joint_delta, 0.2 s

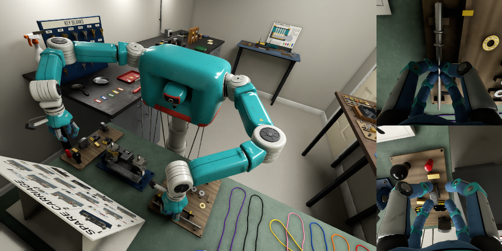R joints 78 64 -76 96 -86 83 12, 489 -295 105, 0 1 -100, -81 -58 0, 30, tips 0 -22 123, 22 0 123, 0 22 123, -22 0 123. L joints 76 49 -79 84 -93 78 -86, 521 234 33, 1 0 -100, -72 -70 -1, 6, tips 0 9 123, 10 0 122, 0 -10 122, -10 0 122. Torso joints 500. Base. Camera 777 318 661, -73 -24 -64, -41 90 14

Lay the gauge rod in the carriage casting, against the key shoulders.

R500500500500500500500501t500500500i500500500m500500500r500500500 L499500500499500500500494t500493496i490500495m500510494r509500495 B500500500
